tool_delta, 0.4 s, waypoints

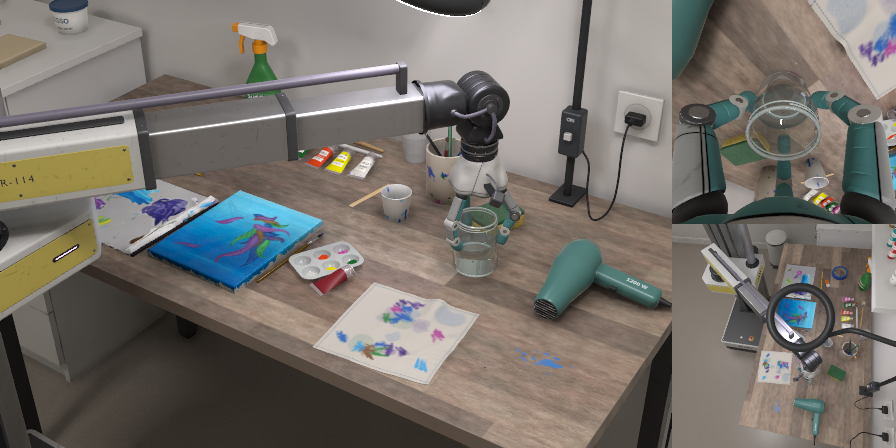R 206 898 1403, 0 100 -1, -95 1 31, 68, tips 0 -43 146, 37 21 146, -35 20 146. Camera 982, -2 53 85, 100 3 0

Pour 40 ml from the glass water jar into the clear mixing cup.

R483584496517502497485t500522494i471484489m528484489
